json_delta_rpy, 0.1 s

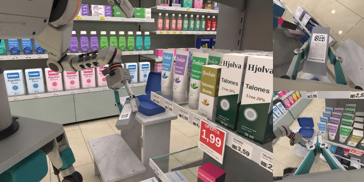R 510 109 557, 22 81 -55, 97 -26 0, 0. L 417 323 192, 44 -36 -82, -83 18 -53, 64. Camera 716 -381 494, -33 90 -27, 94 35 0

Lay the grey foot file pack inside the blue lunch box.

{"left": {"position": {"x": -1.9, "y": 24.6, "z": 3.2}, "rotation": {"roll": -3.9, "pitch": 0.6, "yaw": 5.1}, "grip": 0.38}}
